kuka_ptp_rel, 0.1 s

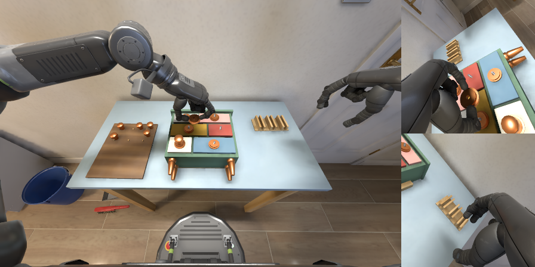R joints 147 88 -107 123 99 -82 19, 381 -345 230, 0 0 -100, 94 33 0, 55, tips 15 12 125, 24 81 125, 6 82 125, -10 40 66, -22 39 59. L joints 113 38 -90 111 112 -58 -10, 407 17 176, -1 0 -100, -14 99 0, 17, tips 17 -24 107, 19 -67 108, 6 -45 63, -10 -43 56, -22 -42 51. Torso joints 212. Base. Head 0 46. Camera 133 -1 469, 60 0 -80, 0 -100 0

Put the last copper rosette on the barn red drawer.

R: GRIP(54.7)
L: PTP_REL {A1 0.52, A2 -4.21, A3 -0.50, A4 -2.59, A5 -1.89, A6 0.49, A7 4.19}
L: GRIP(1.9)
